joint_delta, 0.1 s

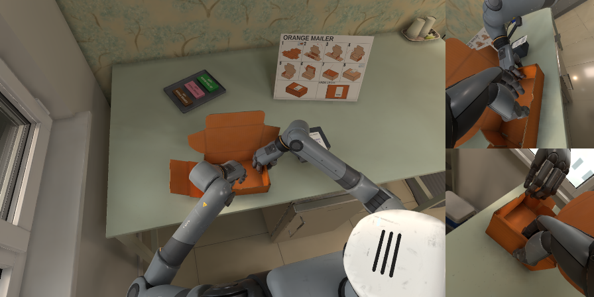R joints 32 31 -32 105 71 -83 -39, 518 -41 1038, -1 0 -100, -1 100 0, 3, tips 17 35 123, 24 56 125, 6 54 124, -13 52 122. L joints 13 45 -22 137 57 -77 -3, 453 98 1107, 3 -6 -100, -51 86 -7, 29, tips 17 -23 124, 25 -67 125, 6 -68 125, -14 -68 121. Torso joints 810. Base. Camera 78 243 1938, 53 -14 -84, -23 -97 2

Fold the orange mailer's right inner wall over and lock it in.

R500500499500499500501497t505533484i498480491m500492496r501493497 L500500500500500500500485t501487496i499510497m500507498r500502500
